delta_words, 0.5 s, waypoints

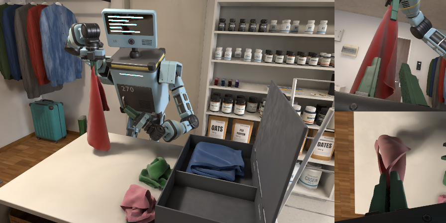R -371 221 1146, 0 100 8, 100 0 2, 3. L -203 409 1120, -80 -58 14, 18 -1 98, 30. Base. Camera 1467, 1 35 94, 100 -4 0

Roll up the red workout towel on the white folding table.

R left 1 tipaway 0 close 3 L right 0 B500500500
